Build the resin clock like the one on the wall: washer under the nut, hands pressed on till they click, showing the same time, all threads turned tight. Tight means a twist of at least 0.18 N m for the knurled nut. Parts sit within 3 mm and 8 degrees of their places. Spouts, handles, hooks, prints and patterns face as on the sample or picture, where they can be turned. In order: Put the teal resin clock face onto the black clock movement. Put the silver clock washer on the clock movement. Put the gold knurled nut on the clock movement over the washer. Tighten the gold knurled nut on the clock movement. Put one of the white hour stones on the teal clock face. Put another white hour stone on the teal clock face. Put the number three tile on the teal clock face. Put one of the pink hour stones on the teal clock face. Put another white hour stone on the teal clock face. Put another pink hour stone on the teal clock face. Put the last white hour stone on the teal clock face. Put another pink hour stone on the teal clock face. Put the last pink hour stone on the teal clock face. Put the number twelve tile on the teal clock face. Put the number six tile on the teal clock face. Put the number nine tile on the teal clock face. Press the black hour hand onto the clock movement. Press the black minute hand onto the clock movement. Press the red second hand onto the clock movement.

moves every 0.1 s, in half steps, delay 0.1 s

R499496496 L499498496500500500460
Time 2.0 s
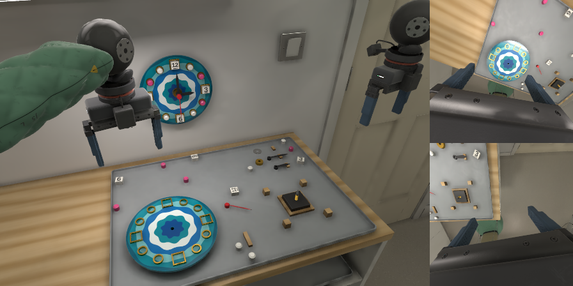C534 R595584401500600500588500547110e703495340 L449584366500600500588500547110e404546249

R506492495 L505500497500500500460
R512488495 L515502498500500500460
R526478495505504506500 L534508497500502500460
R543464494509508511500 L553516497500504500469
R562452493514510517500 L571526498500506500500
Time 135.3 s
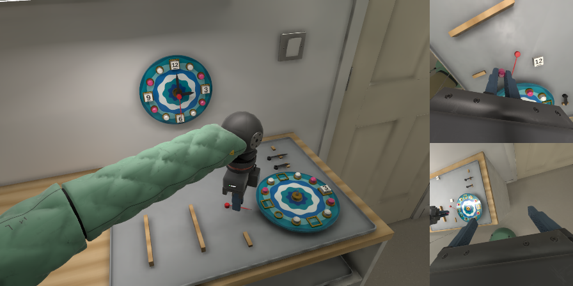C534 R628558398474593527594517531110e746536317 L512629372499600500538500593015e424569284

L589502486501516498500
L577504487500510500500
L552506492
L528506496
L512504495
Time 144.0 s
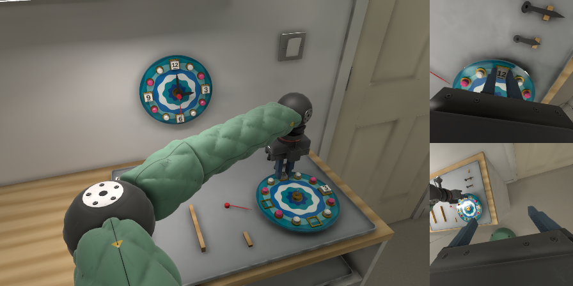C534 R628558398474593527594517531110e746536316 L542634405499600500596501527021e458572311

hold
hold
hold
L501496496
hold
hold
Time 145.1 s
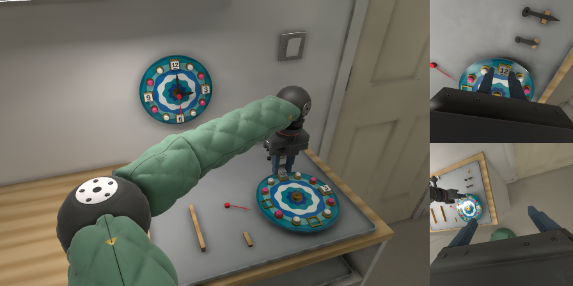C534 R628558398474593527594517531110e746536316 L539628405499600500596501527031e457570310

L402484499501478498500
L392494500500468500500
L400496500500464500500
L404496499500462500500
L404496499500462500500
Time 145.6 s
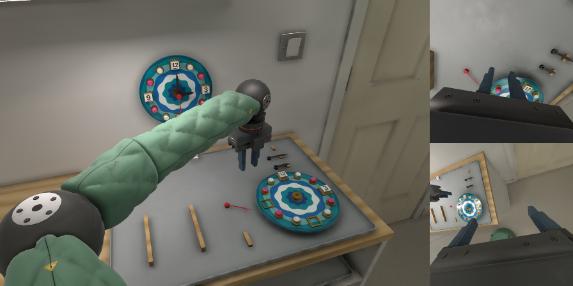C534 R628558398474593527594517531110e746536316 L511625406500600500585500553031e441568300

L403496497500462500500
L403498497500462500500
L402498499500462500500
L402500499499462502500
L404500499499464502500e485502485
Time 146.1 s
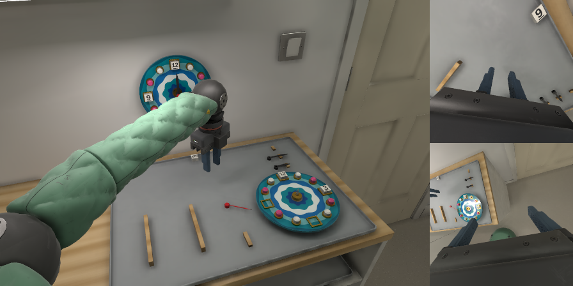C534 R628558398474593527594517531110e746536316 L487625407501600500563500577031e433568293

L404500499502464501500e485502487
L406498500502462501500e489504488
L402502499500462500500e489508486
L405502497500464500500
L402502499502462501500
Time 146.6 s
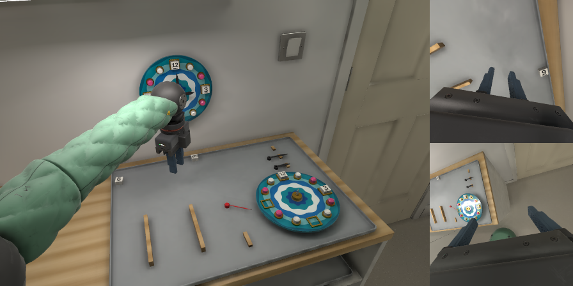C534 R628558398474593527594517531110e746537316 L462627407500600499533500594031e427568286

L406502500502462501500
L404504499500462500500
L402508499500464500500
L402512499501466502500
L403514497501474502500
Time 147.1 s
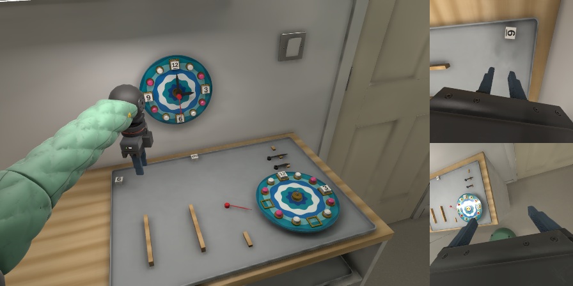C534 R628558398474593527594517531110e746537317 L433629408500600500495500600031e422570281

L415516498500484500500
L442516498500492500500
L470516497
L488508497
hold
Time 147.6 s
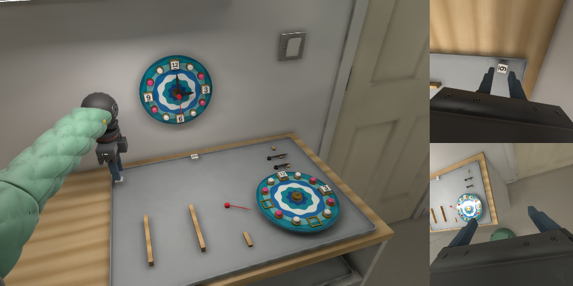C534 R628558398474593527594517531110e746537316 L419634409500600500487500599031e422572281

hold
hold
L498508499500498500500
L498520501500496500500
L500524500
L501520498
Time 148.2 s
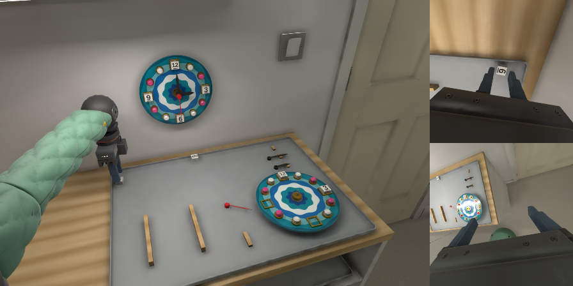C534 R628558398474593527594517531110e746537317 L419637409500600500486500599031e423574282

L499512496
L499506496
hold
hold
L501498498500500500469
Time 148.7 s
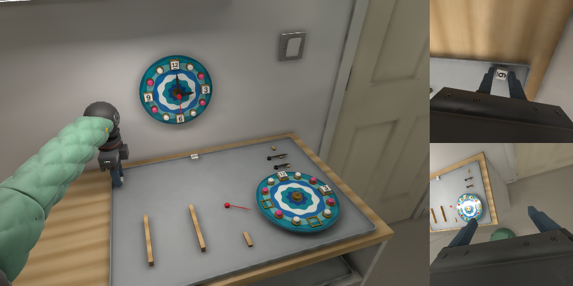C534 R628558398474593527594517531110e746537316 L419640409500600500486500599031e423575282

hold
hold
hold
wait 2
L499488496
L504478495
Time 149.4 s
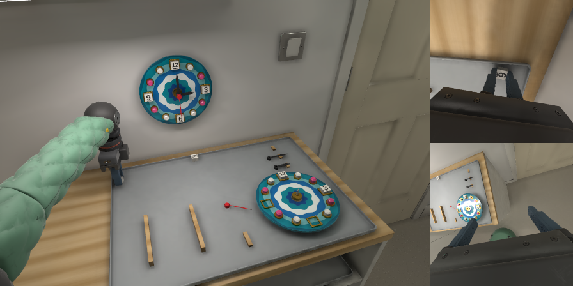C534 R628558398474593527594517531110e746537316 L419640409500600500486500599021e423575282

L517466492
L535460485
L561460478
L579466471501498498500
L593470467501496498500
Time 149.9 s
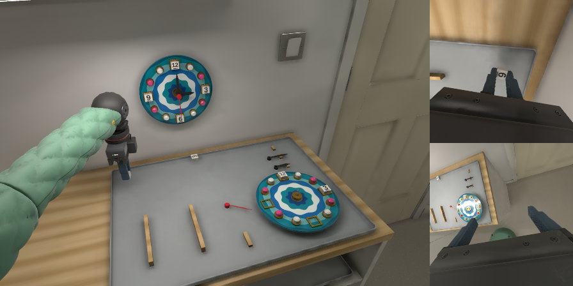C534 R628558398474593527594517531110e746537316 L431631405500600500485500599021e420571278

L604474464
L609478463500498500500
L606482464498496499500e506494508
L609486463e511496514
L609488463501496498500e511498514
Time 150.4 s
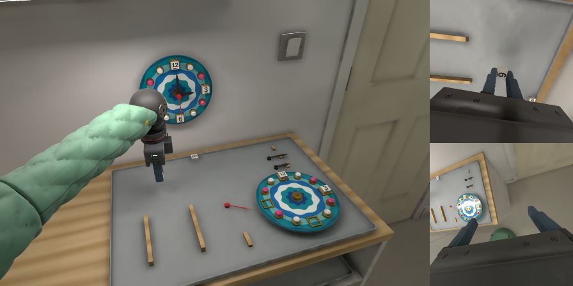C534 R628558398474593527594517531110e746537317 L460626395499600500482500598021e418568275

L606492464501496498500
L607490462
L609490463498498499500
L604494464500496500500
L607496462500496500500
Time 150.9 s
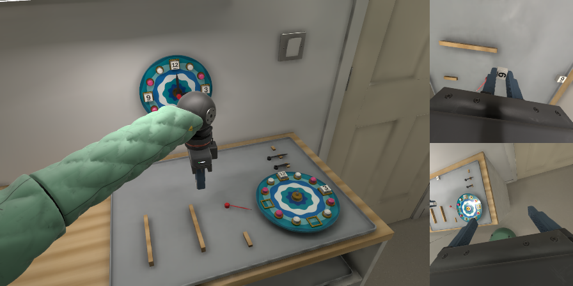C534 R628558398474593527594517531110e746537316 L488625386499600500479500598021e420567279

L607496462
L604496464499496498500
L606498464
L607500462500496500500e541502545
L607502462e545498546
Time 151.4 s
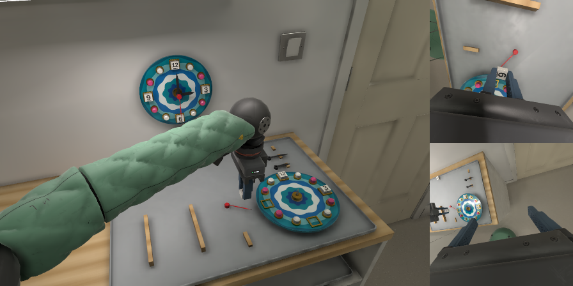C534 R628558398474593527594517531110e746536317 L517625376499600500476500597021e428567287

L604504464501498498500
L607508462501498498500
L599504466500498500500
L593512467500498500500
L575514472
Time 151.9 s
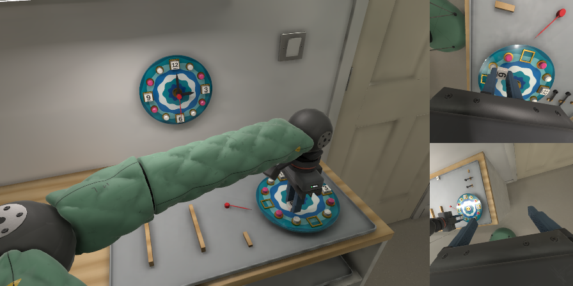C534 R628558398474593527594517531110e746536316 L542627368499600500474500597021e437567296

L559516477
L535516485
L515514492
hold
hold
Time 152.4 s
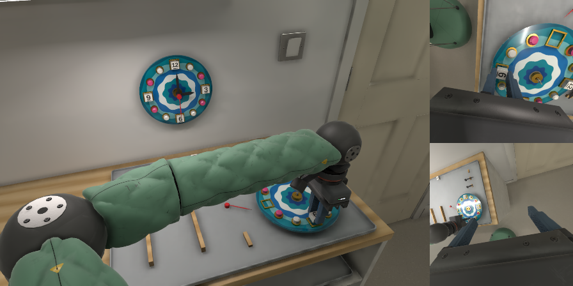C534 R628558398474593527594517531110e746536316 L553632364500600500474500597021e444570302

L499498498
hold
hold
hold
L501498498
L501502498
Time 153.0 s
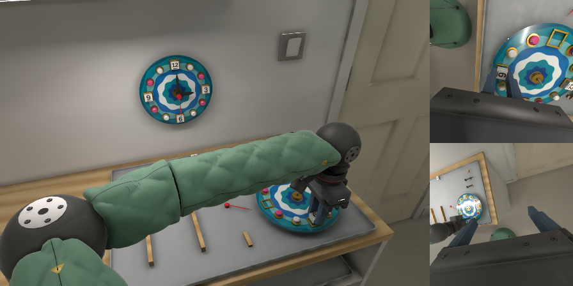C534 R628558398474593527594517531110e746536316 L554632364500600500474500597021e444570302

L499506496
L499508496
L499508498
L501504498
hold
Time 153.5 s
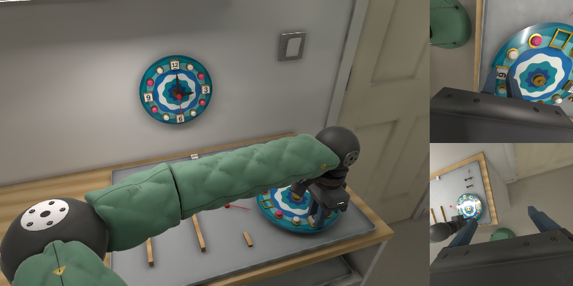C534 R628558398474593527594517531110e746536316 L554634364500600500474500597021e444572302

hold
L499498498500498500510
hold
hold
hold
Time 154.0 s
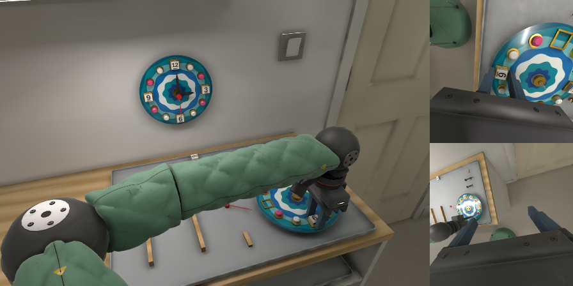C534 R628558398474593527594517531110e746536316 L554634364500600500473500596031e444572302

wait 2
L501484498
L496472501500502500500
L476464518500506500500
L452466536499510502500
L430474555498524508500
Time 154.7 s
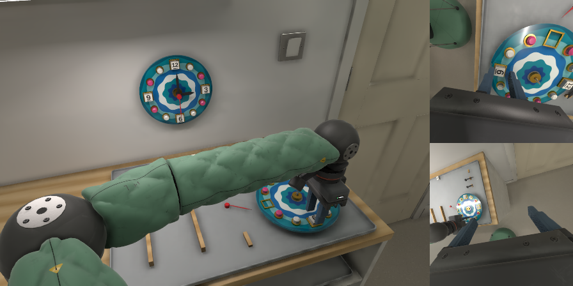C534 R628558398474593527594517531110e746536316 L552630366500600500475500597031e443569301

L416484567498540514500
L410488574499552516500
L409490576501556517500
L410492574503556518500
L410494574505556518500e507476504
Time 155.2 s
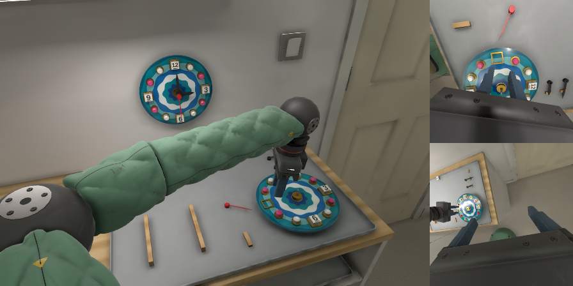C534 R628558398474593527594517531110e746536316 L530626385488599501512501599031e442563300

L409496576508556517500e505482504
L411496578510558517500
L413500577512558516500
L415500577513556514500
L415502579515556513500
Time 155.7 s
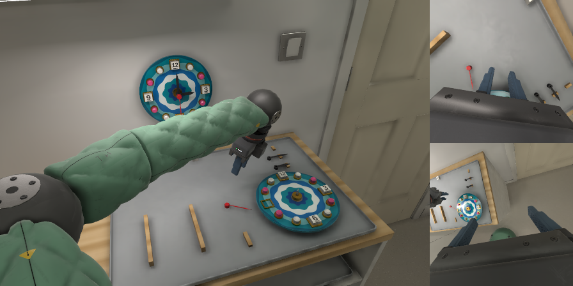C534 R628558398474593527594517531110e746536316 L504626408477596519565500576031e439558297

L417502578516556511500
L417506578516556509500
L421508577516552509500
L426514570515542506500
L438518557510528503500
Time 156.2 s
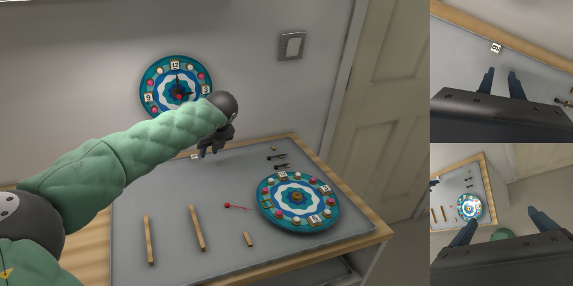C534 R628558398474593527594517531110e746536316 L484628428483591539592500540031e436562294

L458520538506514502500
L477518521
hold
L498500499
L499496498
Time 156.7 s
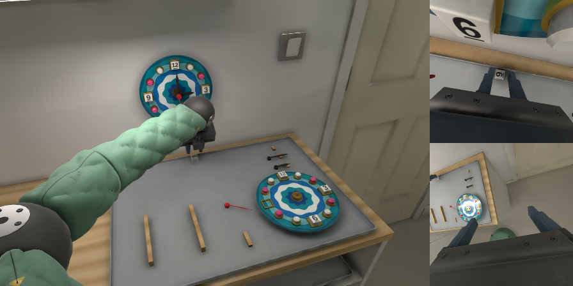C534 R628558398474593527594517531110e746537316 L475633438487588545596500528031e436567295

hold
L499498496
L499508498
L499516498
L501520498
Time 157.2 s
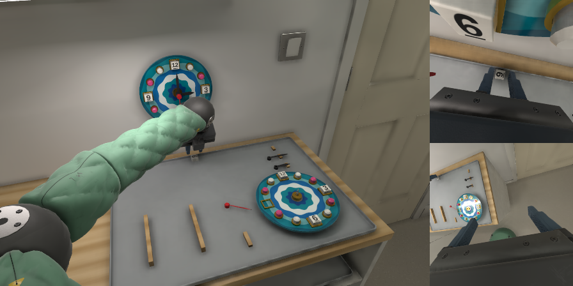C534 R628558398474593527594517531110e746536316 L474635438487588545596500528031e436568295

L501518496
L501514496
L499508496
hold
hold
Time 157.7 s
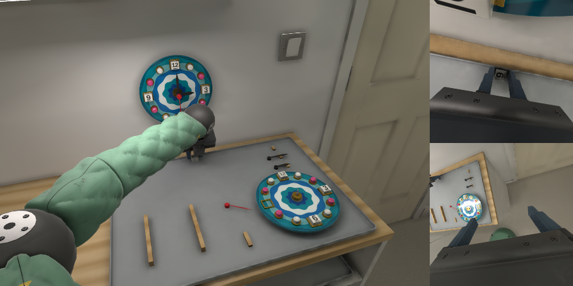C534 R628558398474593527594517531110e746536316 L475639438487588545596500528031e436570295

L499498498501500498469
hold
hold
hold
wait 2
L501488496
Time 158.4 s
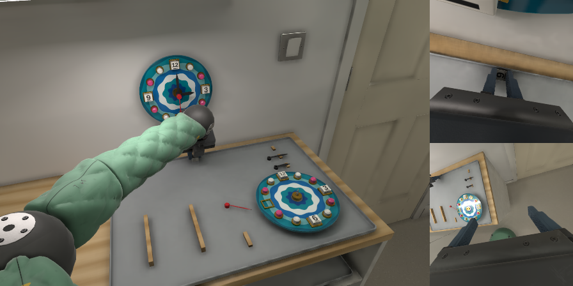C534 R628558398474593527594517531110e746536316 L474639438487588545596499528021e436571295

L502480494500498500500
L513470483502488492500
L525466470503472482500
L532470461503452468500
L536478461503432455500
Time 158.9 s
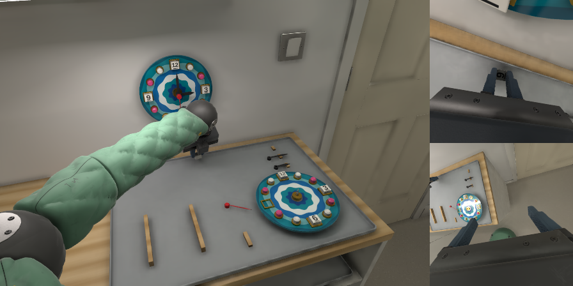C534 R628558398474593527594517531110e746537316 L478633434489589545591491541021e434568293

L534488462500422450500
L531490463498420449500
L531490465497420451500
L531490465497418453500e497524495
L531492463494420455500e499522498
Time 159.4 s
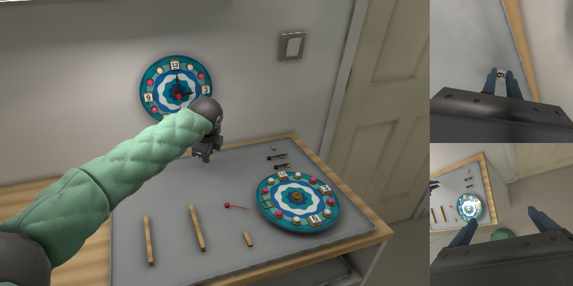C534 R628558398474593527594517531110e746536316 L487631424500592539529463588021e430573289

L530492463492418454500
L531494465490418455500
L531494465488420457500
L531494463486418456500
L530494463483418458500
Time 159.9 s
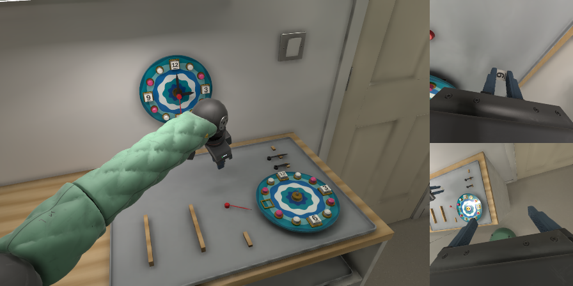C534 R628558398474593527594517531110e746536316 L496629414511594533440480577021e427580286

L531494463481416459500
L531494463478416460500
L531494465478418462500
L531498465475418464500e502520499
L531496463473418463500e504518501
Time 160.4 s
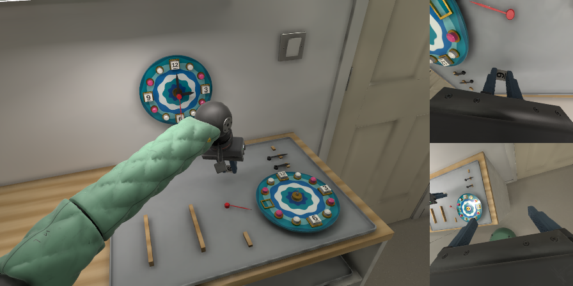C534 R628558398474593527594517531110e746536316 L505629405522594527403520511021e425586283

L531496463471418464500e504526499
L531496463470418466500
L529496465468418468500
L530496463465418469500
L531496465463420470500
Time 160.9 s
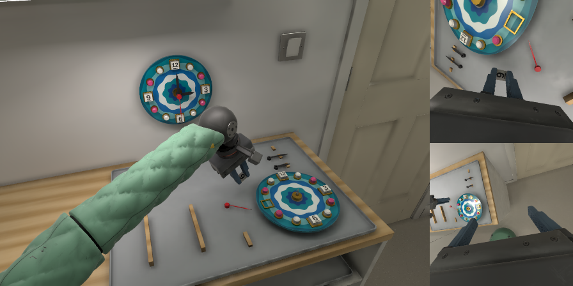C534 R628558398474593527594517531110e746536317 L513629396533592521434538435021e424592280

L531496463460420472500
L531498463460418472500
L532498461458420473500
L535498458457424475500
L538500457464438481500e501508498
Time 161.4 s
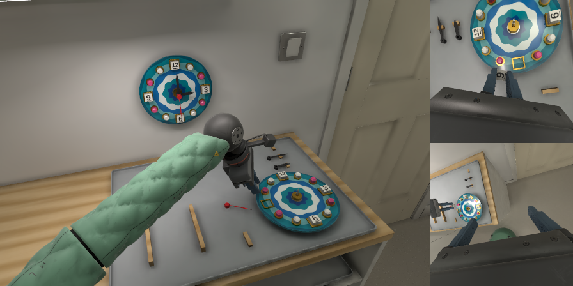C534 R628558398474593527594517531110e746536317 L522629386543589514506512401021e423597278

L538502457475456486500e501508498
L525504470485478494500e504512501
L511506482494492498500
L505504491
hold
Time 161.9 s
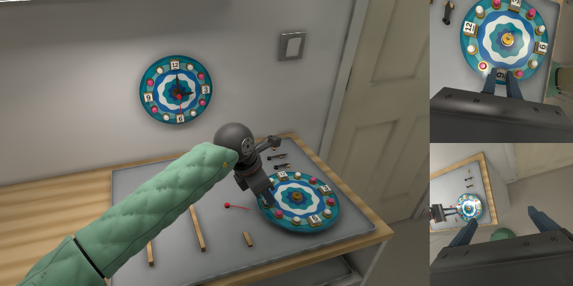C534 R628558398474593527594517531110e746536317 L528630379545589512527499404021e423598277

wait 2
L499498498
L499502498
L499506498
L499508498
L499508498
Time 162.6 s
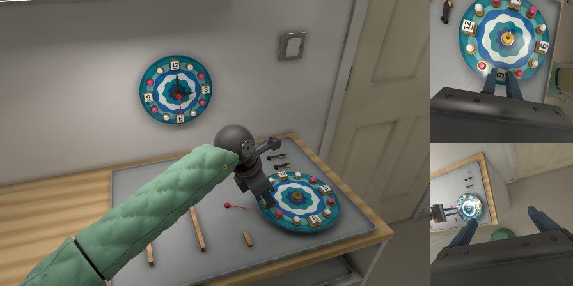C534 R628558398474593527594517531110e746536317 L528632379545589511527499404021e423599277

L499504498
L501500498
hold
hold
L499498498501500498510
hold
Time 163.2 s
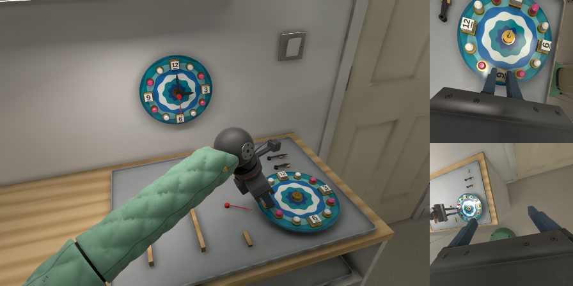C534 R628558398474593527594517531110e746536317 L528633380545588512527499404021e423599276

hold
hold
hold
hold
L501486496
L502474501
